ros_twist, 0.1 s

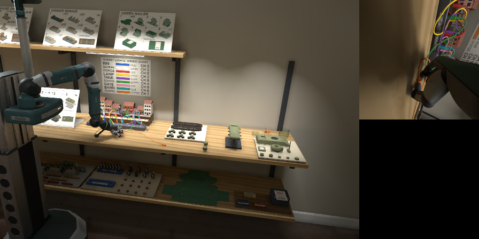R 456 383 3, 80 4 -60, -7 100 -3, 2, tips 17 35 106, 18 58 107, 6 45 63. Base. Camera 1104 -1371 822, -13 93 -35, 99 15 4

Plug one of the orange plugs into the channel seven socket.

twist: {linear: {x: 0.000, y: 0.000, z: 0.069}, angular: {x: 0.00, y: 0.00, z: 0.00}}
gripper: {position: 0.000}
thumb: {thumb_x: 0.000, thumb_y: 0.000, thumb_z: 0.000}
index: {index_x: 0.000, index_y: 0.000, index_z: 0.000}
middle: {middle_x: 0.000, middle_y: 0.000, middle_z: 0.000}
cmd_vel: {linear: {x: 0.000, y: 0.000}, angular: {z: 0.00}}
